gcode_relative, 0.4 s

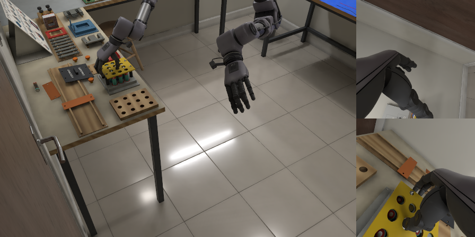R 202 -338 885, -2 -2 -100, 76 -65 0, 63, tips 15 8 124, 24 86 125, 5 86 126, -12 43 56, -28 40 51. L 480 332 1080, 34 53 -78, -92 2 -39, 96, tips 15 12 123, 26 -105 124, 5 -106 125, -16 -106 122, -40 -102 103. Base. Camera 1303 415 1778, -68 -25 -69, -33 94 -2

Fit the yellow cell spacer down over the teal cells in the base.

T1 G91 G1 X2.2 Y-2.7 Z7.4 A1.9 B2.2 C0.0 S65.1
T1 M100 (ring) -0.1 -1.1 2.0
T1 M100 (little) -0.2 -1.1 2.0
